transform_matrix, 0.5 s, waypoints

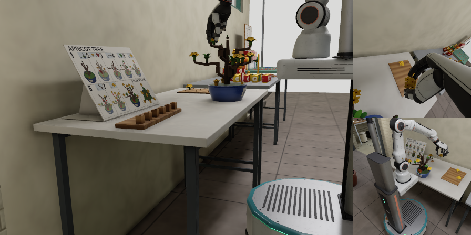R 549 -171 1047, 5 5 -100, 61 -79 -1, 44, tips 21 33 177, 34 97 178, 9 99 178, -14 61 79, -32 59 72. Base. Camera 70 1471 945, 39 -90 -19, -92 -39 -2
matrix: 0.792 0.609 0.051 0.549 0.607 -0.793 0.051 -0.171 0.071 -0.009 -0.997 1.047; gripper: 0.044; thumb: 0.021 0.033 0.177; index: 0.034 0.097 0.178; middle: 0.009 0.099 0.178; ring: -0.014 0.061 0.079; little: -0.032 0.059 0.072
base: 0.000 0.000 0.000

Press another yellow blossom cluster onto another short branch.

matrix: 0.866 0.498 0.035 0.488 0.496 -0.866 0.061 -0.103 0.061 -0.035 -0.997 1.087; gripper: 0.029; thumb: 0.024 0.061 0.170; index: 0.032 0.084 0.175; middle: 0.008 0.085 0.173; ring: -0.015 0.061 0.079; little: -0.031 0.059 0.072
